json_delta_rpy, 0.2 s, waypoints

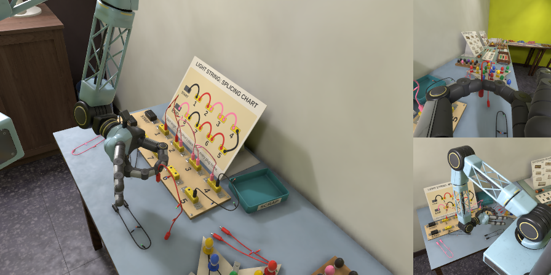R 425 -201 198, -15 -98 -15, -99 16 -2, 0, tips 0 -11 159, 30 116 164, 0 7 161, -30 117 164. Base. Camera -15 -559 751, 70 36 -61, 52 -85 9

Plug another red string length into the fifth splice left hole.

{"arm": {"position": {"x": 73.5, "y": -22.4, "z": -44.2}, "rotation": {"roll": 1.1, "pitch": -0.2, "yaw": 5.0}, "thumb": {"thumb_x": 0.0, "thumb_y": 4.3, "thumb_z": -3.0}, "index": {"index_x": 0.0, "index_y": -0.5, "index_z": 0.6}, "middle": {"middle_x": 0.0, "middle_y": -6.3, "middle_z": -3.2}, "ring": {"ring_x": 0.0, "ring_y": -0.3, "ring_z": -0.6}}, "base": {"forward": 0.3, "left": 0.0, "turn_left": 0.0}}
